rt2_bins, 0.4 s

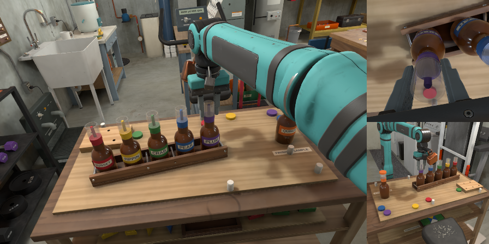R 569 248 179, 0 0 -100, -34 94 0, 34. Camera -32 201 553, 81 18 -56, 15 -98 -8

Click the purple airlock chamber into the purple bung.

0 128 128 128 128 128 128 140
